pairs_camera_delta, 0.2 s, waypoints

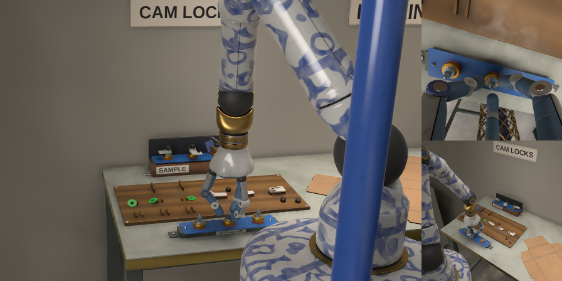R 40 149 1334, -4 94 34, 100 3 2, 23, tips 0 -19 144, 17 9 144, -16 11 145. Base. Camera 621, 3 -94 -33

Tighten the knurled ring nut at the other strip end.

position x=+2 y=-15 z=-4 rotation rx=+0.9 ry=-27.8 rz=-9.9 grip=+6 thumb thumb_x=+0 thumb_y=-4 thumb_z=+2 index index_x=+4 index_y=+3 index_z=+2 middle middle_x=-4 middle_y=+1 middle_z=+1 | base forward=+1 left=+0 turn_left=+0.0
